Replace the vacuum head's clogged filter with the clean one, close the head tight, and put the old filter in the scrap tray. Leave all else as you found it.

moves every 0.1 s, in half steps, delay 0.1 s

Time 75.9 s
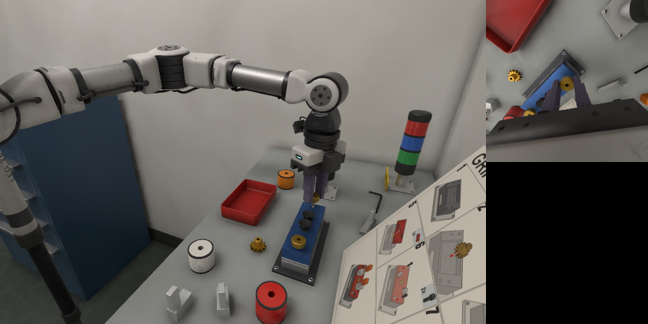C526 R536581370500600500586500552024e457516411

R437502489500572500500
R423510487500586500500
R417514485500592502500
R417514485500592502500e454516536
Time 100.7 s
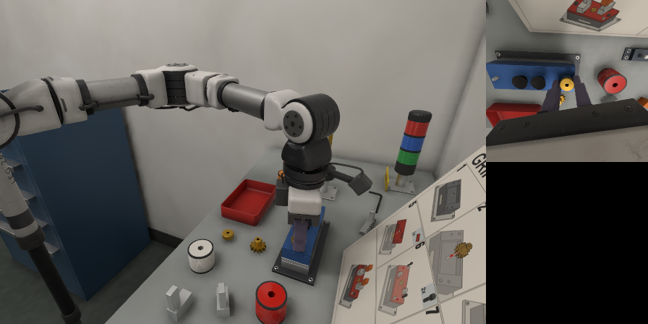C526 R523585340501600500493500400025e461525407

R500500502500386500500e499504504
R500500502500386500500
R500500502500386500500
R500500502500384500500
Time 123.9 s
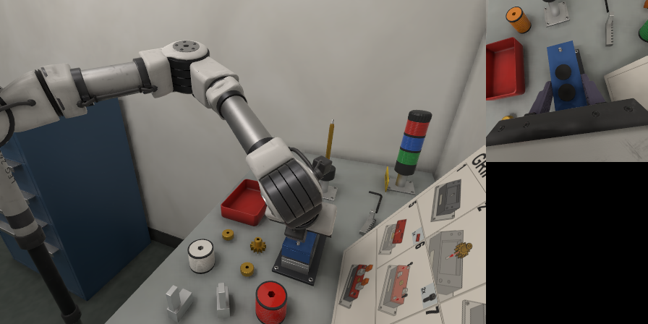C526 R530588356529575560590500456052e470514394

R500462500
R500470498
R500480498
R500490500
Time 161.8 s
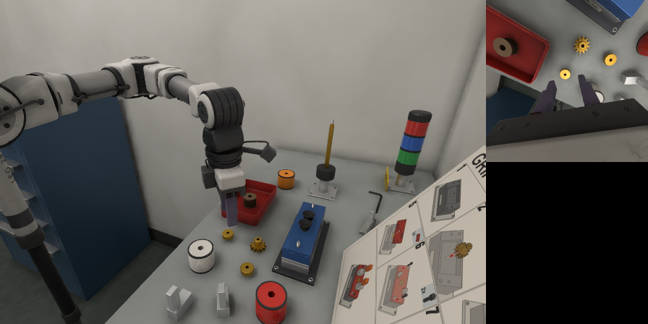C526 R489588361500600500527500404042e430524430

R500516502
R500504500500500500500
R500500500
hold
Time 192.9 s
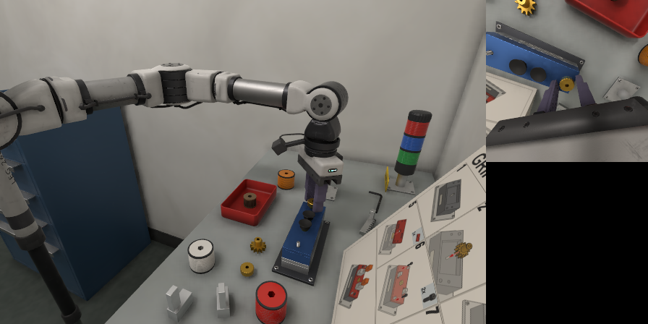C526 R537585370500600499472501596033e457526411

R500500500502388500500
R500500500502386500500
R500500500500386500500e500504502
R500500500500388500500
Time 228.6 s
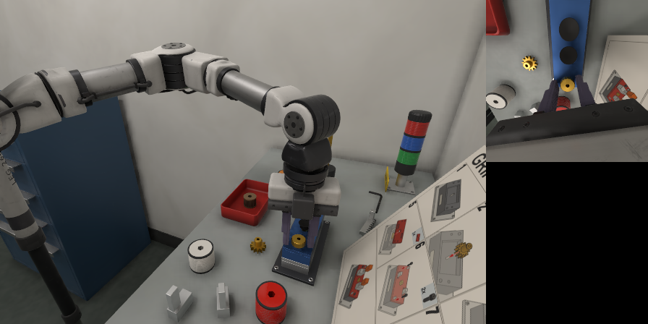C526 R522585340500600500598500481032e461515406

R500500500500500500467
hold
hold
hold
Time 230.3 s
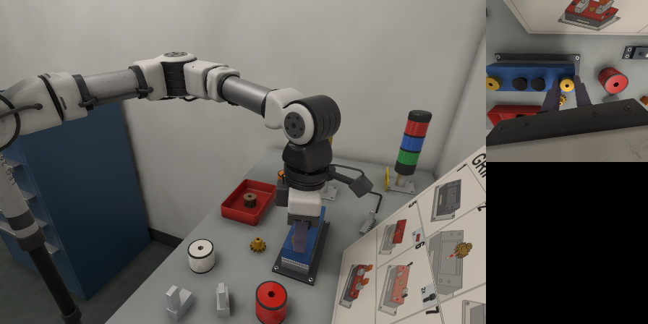C526 R523585340501600500460500408025e461520406

R497500504502614502500
R497500504502612500500
R497500504502612500500
R499500504502614500500
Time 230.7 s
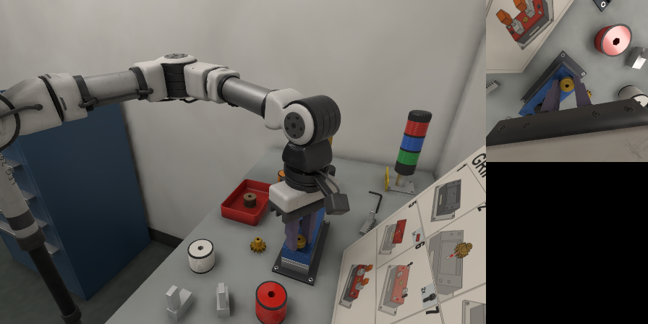C526 R523585340501600500409500459025e461520406

R499500504502614500500e497510504
R499500504502612500500
R499500504502612500500
R499500504502612500500
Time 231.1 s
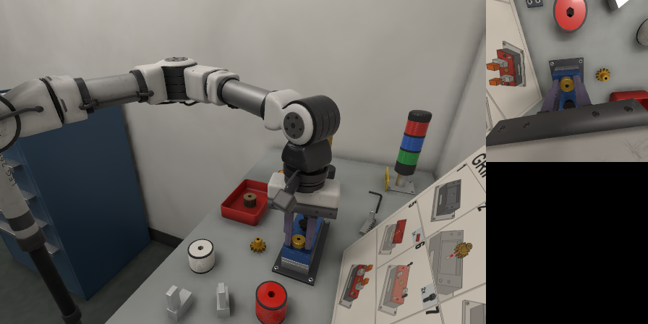C526 R522586340500600500413501550025e461522407

R501500504502612500500
R501500504502614500500
R501500504502614500500
R501500504502612500500
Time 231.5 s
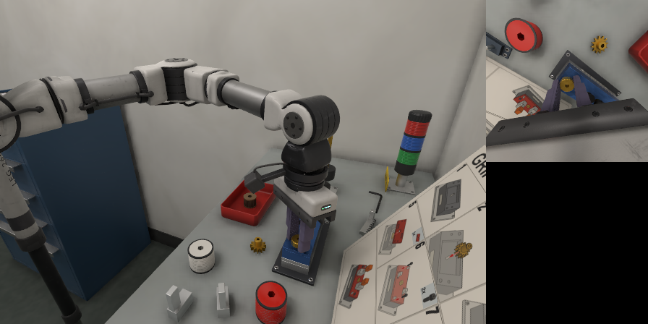C526 R522586340500600500469501595025e461523407

R502500502502612500500
R502500502502588500500
R502500502502544500500
hold
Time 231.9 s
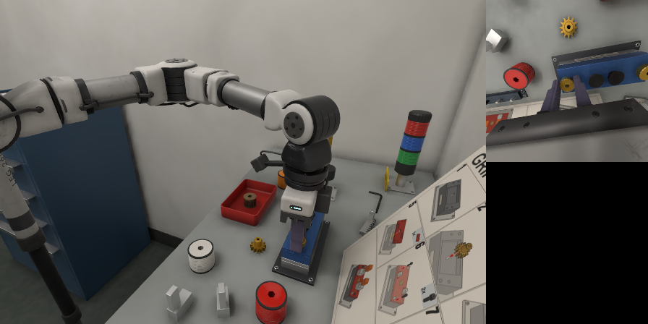C526 R522586340500600500547500588025e461523407

hold
R502500502500500500515
R502500502500500500508
hold
hold
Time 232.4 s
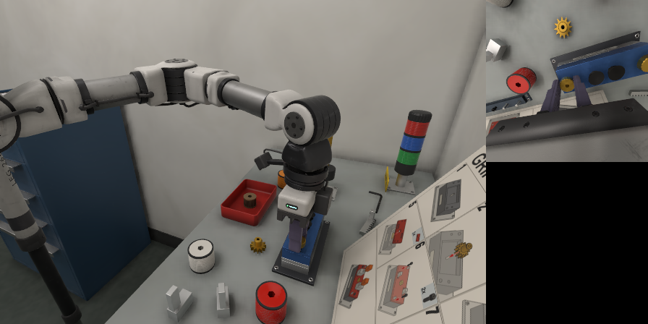C526 R522586340500600500549500587025e461523407

R500500500
hold
R500500498500492500500
R500500500500452498500e500502500
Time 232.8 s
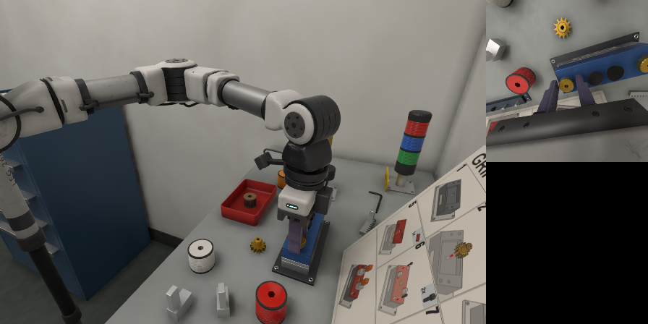C526 R522586341500600500548500588033e461523407

R500500500500410498500
R500500500500392500500
R500500500500388500500
R500500500500386500500
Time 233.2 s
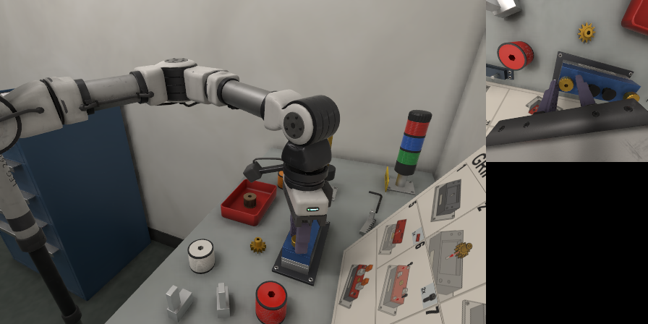C526 R523586341500600500486500599033e461523407

R500500500500386500500e502502498
R500500500500388500500
R500500500500388500500
R500502500500388500500
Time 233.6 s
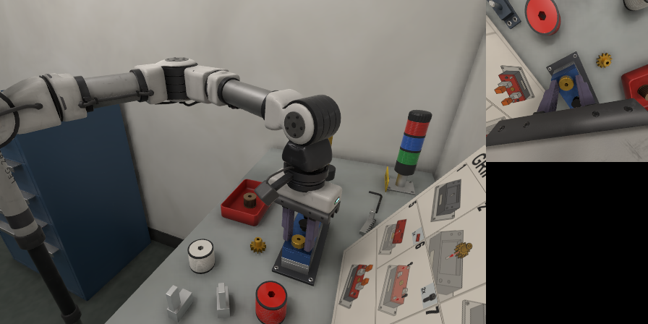C526 R523586340500600500412500547033e461522407

R500500500500388498500
R500500500500386498500
R500498500500386500500
R500500500500388500500
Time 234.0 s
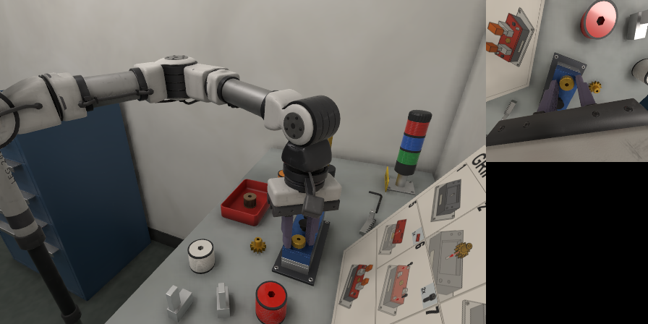C526 R523585340500600500406500465033e462521406

R500500500500388500500
R500500500500386500500
R500500500500386498500
R500500500500388498500
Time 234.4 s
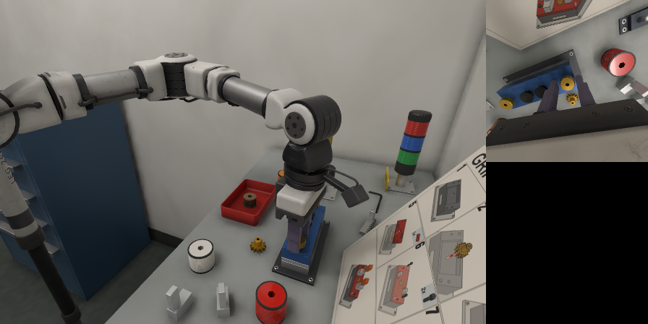C526 R523586340500600500463500407033e462520406

R500500500500388500500
R500500500500388500500
R500500500500386498500
R500500500500386498500
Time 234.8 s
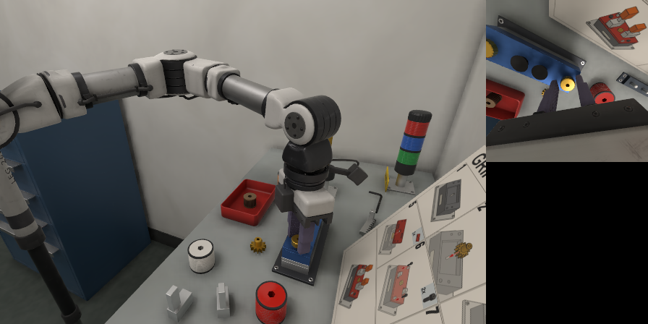C526 R523586340500600500544500410033e461518406

R500500500500388500500
R500500500500388500500
R500500500500394500500
R500500500500434500500
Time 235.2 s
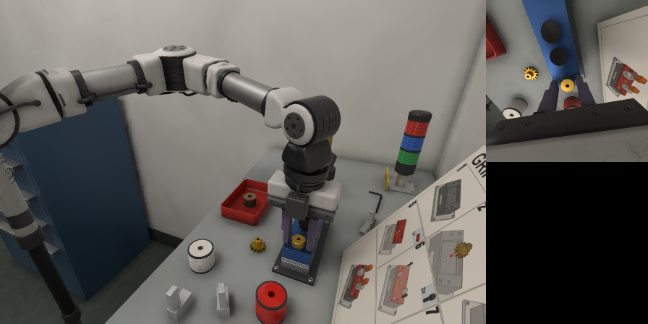C526 R523586340500600500596500471033e462516406

R500500500500476500500
hold
R500500500500500500467
hold
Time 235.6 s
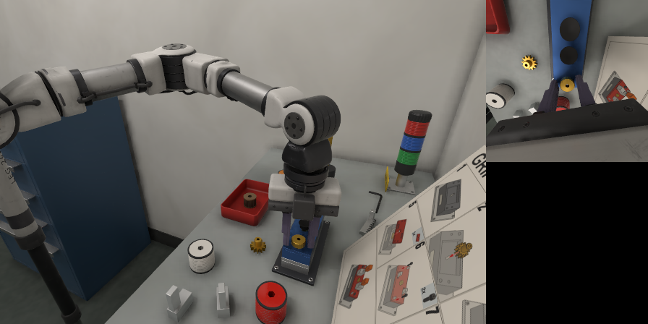C526 R523586340500600500598500482033e462515406

hold
hold
hold
hold
R500500500500508500500
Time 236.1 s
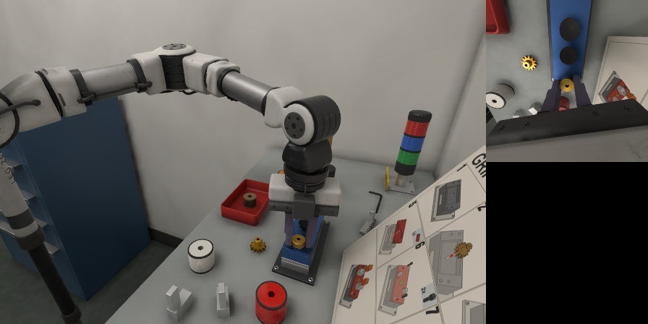C526 R523586340500600500598500482024e462515406

R500500500500546500500
R500500500500588500500e500514502
R498500500500610500500
R498500502500612502500
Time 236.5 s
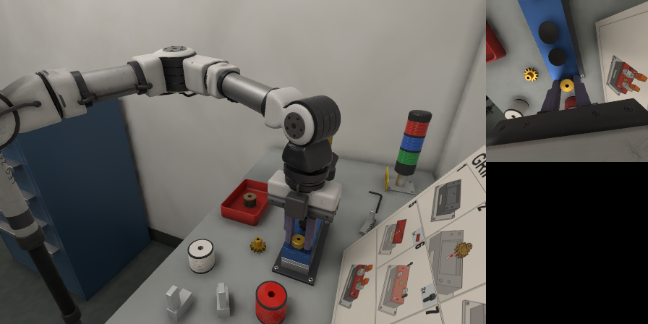C526 R523586340500600500575500433024e461517406

R498500502500612502500
R498500502500614502500
R498500502500614502500
R498500502502612502500
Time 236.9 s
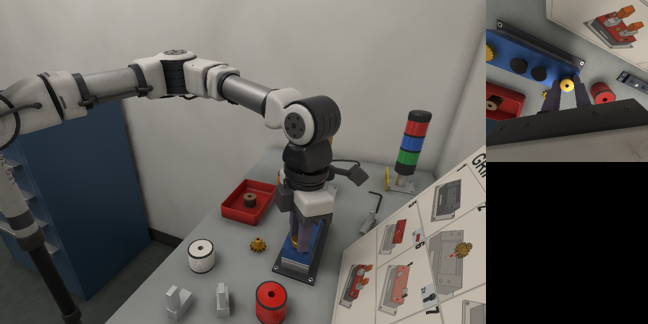C526 R523586340500600500511500401024e461518406

R498500502502612502500
R497500504500614500500e500512502
R497500504500614500500
R497500504502612502500
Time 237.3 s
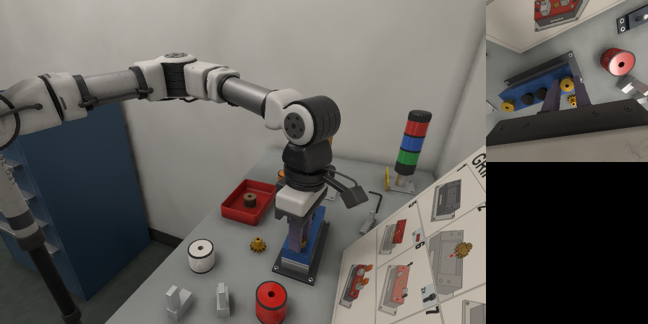C526 R523586340501600499433500426024e461520406

R497500504502612502500
R497500504502612500500
R499500504502614500500
R499500504502614500500e497510504
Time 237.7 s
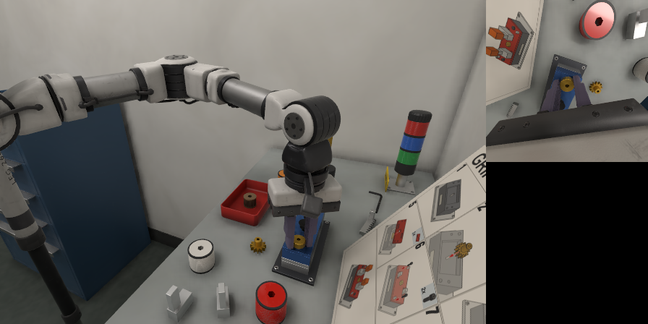C526 R523586340500600500401500510024e461521406

R499500504502612500500
R499500504502612500500
R499500504502614500500
R501500504502614500500
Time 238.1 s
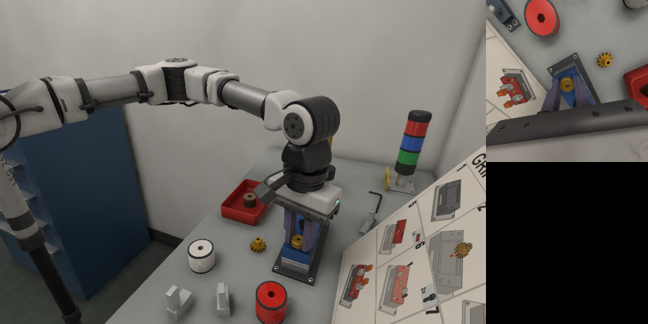C526 R522586340500600500441500581024e461523407

R501500504502612500500
R501500504502614500500
R500500502500616500500
R500500502500608500500
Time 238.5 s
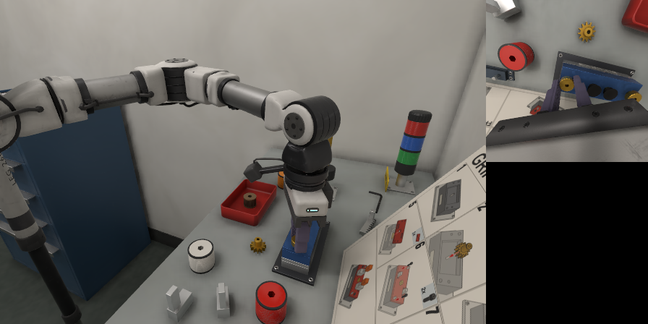C526 R523586340500600500520500598025e461523407

R500500502502568500500
R502500502502526500500
hold
hold
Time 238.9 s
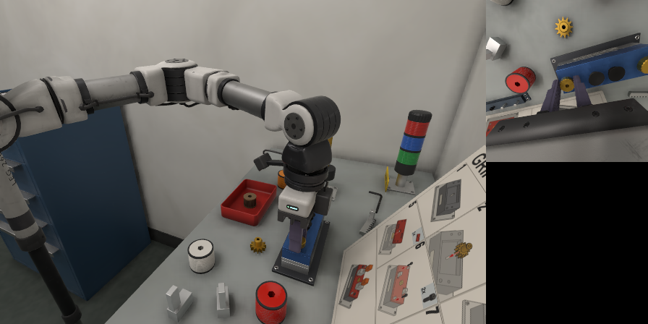C526 R522586340500600500547500588024e461523407

R502500502500502500515
R502500502500502500513
hold
hold
hold
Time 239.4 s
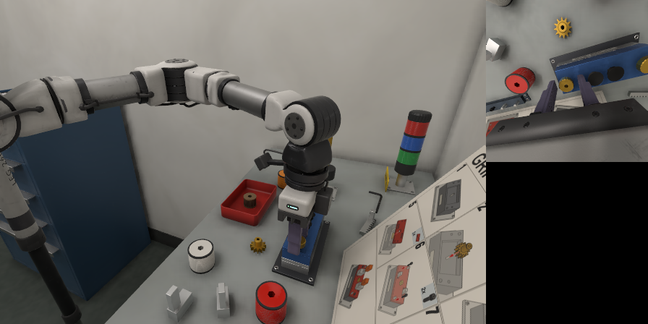C526 R523586341500600500548500588040e461523407

hold
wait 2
R500486498
R500470500500498498500
R498458500499484496500
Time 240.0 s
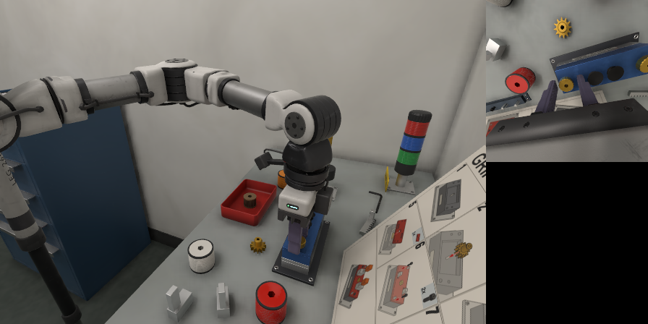C526 R523584340500600500548500588037e461521407

R498454500499468494532e490484510
R498460500498448489500
R498474502495430487500
R496480501491422486500
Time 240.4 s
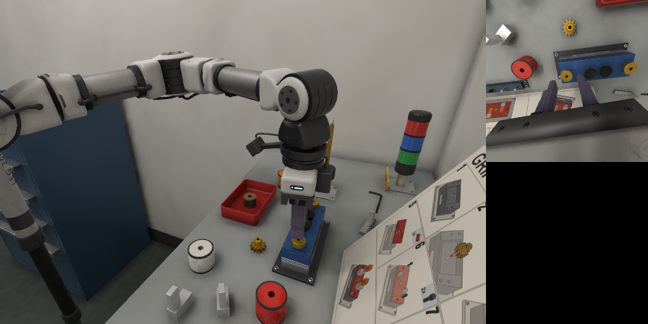C526 R522575340507600500520499598037e459518409

R496480499489420484500
R496482499487418483500
R496482499485418485500
R496480501482420486500
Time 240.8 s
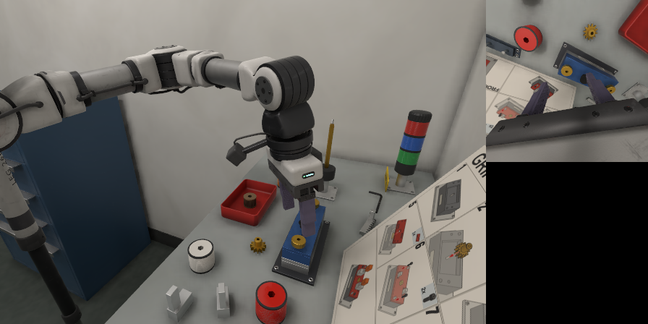C526 R521571340519598499462508592069e454515413

R498480500478420485500
R498482502476420485500
R496482499475422485500e482506517
R496480499473422484500e482512519
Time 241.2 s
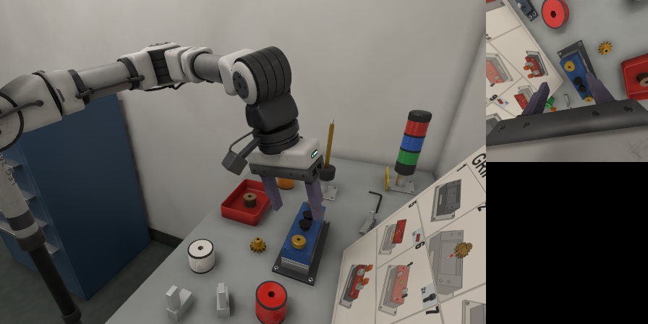C526 R521568341529596498423524559069e452514416

R496480499470424486500
R496480501466424485500
R496480501464424485500
R496480501462426486500
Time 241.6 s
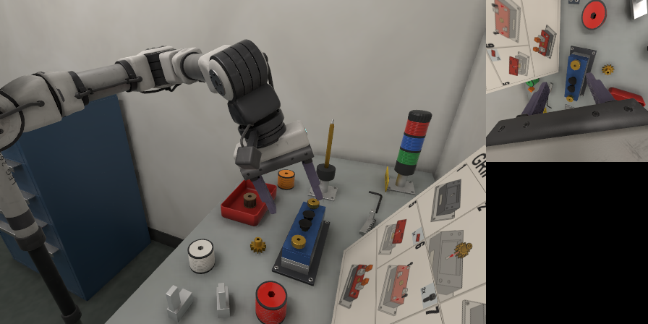C526 R520563341543590497410543494069e447518420

R496480499460428486500
R496480499458428487500
R496480499456430487500
R496480501454432487500e492542509
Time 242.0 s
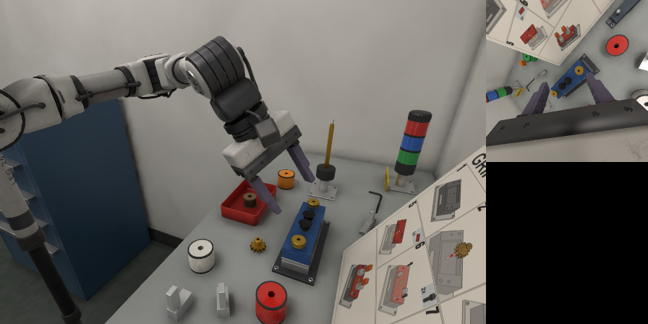C526 R519559341552585496428541444069e445522421

R496480501452434486500e493550503
R496480499452436486500e496548501
R496482499453440489500
R496488499463454491500
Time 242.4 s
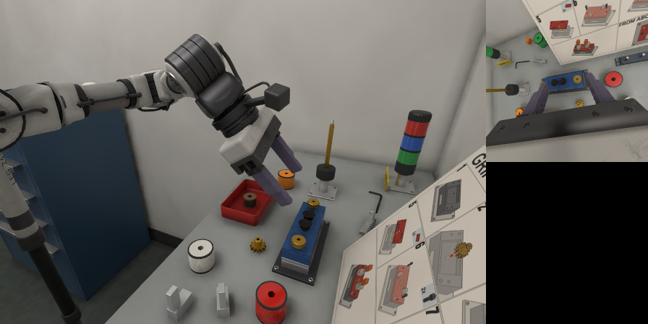C526 R518555341562578496470519407069e444531422

R498492500475472493500
R500496500488486498500
R500498500496496499500
hold
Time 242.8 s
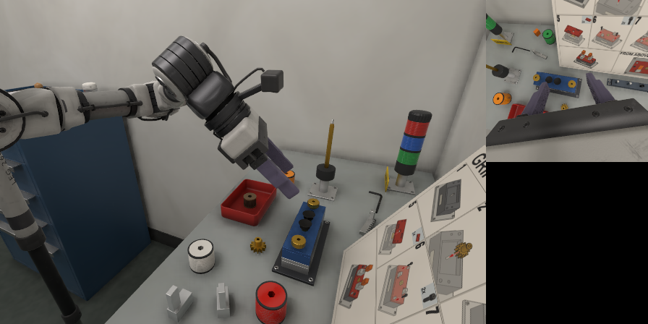C526 R517553341567574496494500400069e443537422

hold
hold
hold
hold
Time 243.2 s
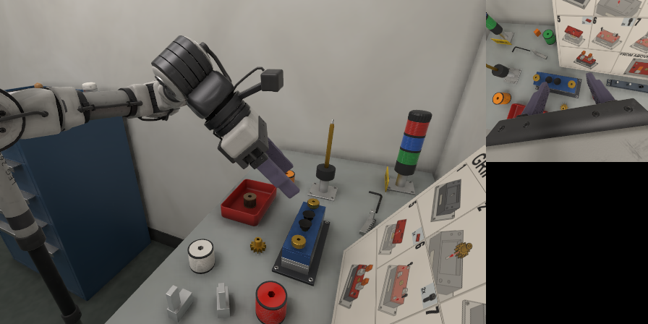C526 R517553341567574496494500400069e443537422

hold
hold
hold
hold
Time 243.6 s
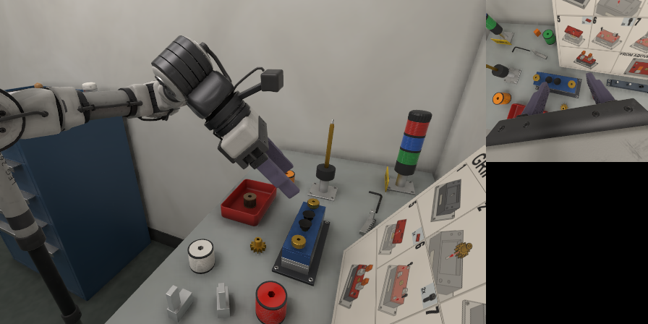C526 R517553341567574496494500400069e443537422

done
